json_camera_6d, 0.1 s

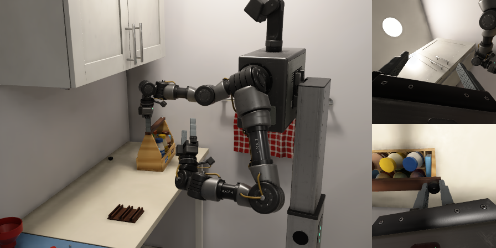R -189 24 2070, 2 96 27, -1 27 -96, 24. L 9 14 1555, 1 -91 41, -26 39 88, 110. Base. Camera 824, -1 -96 -28
{"right": {"position": [-0.189, 0.024, 2.070], "rotation": [1.000, -0.014, -0.010, -0.006, 0.272, -0.962], "gripper": 0.024}, "left": {"position": [0.009, 0.014, 1.555], "rotation": [0.966, 0.114, 0.233, -0.259, 0.389, 0.884], "gripper": 0.110}, "base": [0.000, 0.000, 0.000]}

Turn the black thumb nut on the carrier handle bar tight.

{"right": {"position": [-0.189, 0.024, 2.070], "rotation": [0.863, 0.126, -0.489, -0.505, 0.240, -0.829], "gripper": 0.000}, "left": {"position": [0.009, 0.014, 1.555], "rotation": [0.966, 0.113, 0.233, -0.259, 0.389, 0.884], "gripper": 0.110}, "base": [0.000, 0.000, 0.000]}
